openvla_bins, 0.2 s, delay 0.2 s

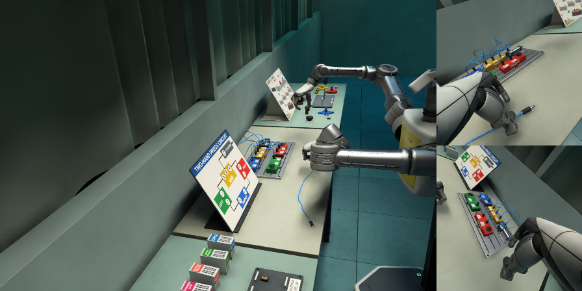R 487 -210 2115, 8 92 39, -98 15 -15, 12, tips 16 30 122, 18 71 124, 7 47 80, -11 43 72. L 484 78 1865, 22 79 57, 81 18 -56, 12, tips 16 -30 122, 18 -71 123, 7 -47 80, -11 -44 71. Base. Camera 899, -8 -91 -40

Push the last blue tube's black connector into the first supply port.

128 128 128 128 128 128 31 128 128 128 128 128 128 128 128 128 128 128 128 128 128 128 128 128 128 31 128 128 128 128 128 128 128 128 128 128 128 128 128 128 128
